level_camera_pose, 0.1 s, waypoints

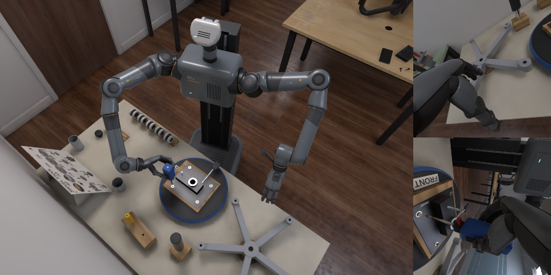R -202 1267 607, 74 55 -40, 48 -2 88, 35, tips 15 20 123, 26 71 125, 6 72 124, -15 72 121. L 289 1314 536, 0 100 1, 33 -1 94, 96, tips 17 13 122, 29 -106 123, 6 -107 125, -18 -107 121. Base. Camera 1516, -1 84 54, 100 1 0
R450817402574555460548498588035t500500500i500500500m500500500r500500500 L572829384500600501533499594096t500500500i500500500m500500500r500500500 B500500500

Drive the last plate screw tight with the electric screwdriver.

R450815402573555460549499587021t509551476i498471489m500484494r500494499 L572829384500600500533500594096 B500500501
